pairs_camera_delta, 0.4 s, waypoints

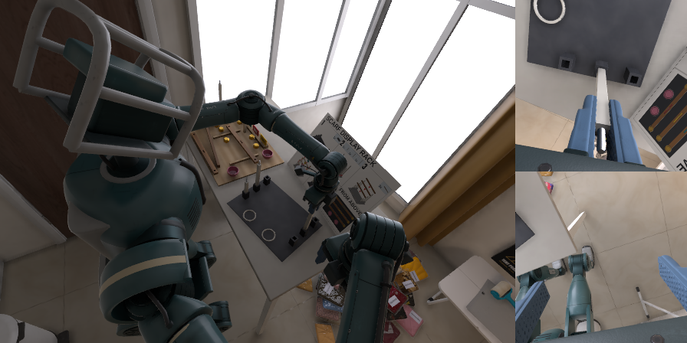R 162 239 531, -8 68 73, 34 71 -62, 110. L 186 122 842, -8 67 74, 74 -46 49, 11. Base. Camera 869, 8 -67 -74

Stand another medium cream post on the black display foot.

L: position x=-2 y=+22 z=+23 rotation rx=+0.2 ry=-0.1 rz=+0.2 grip=-11 | base forward=+0 left=+0 turn_left=+0.0
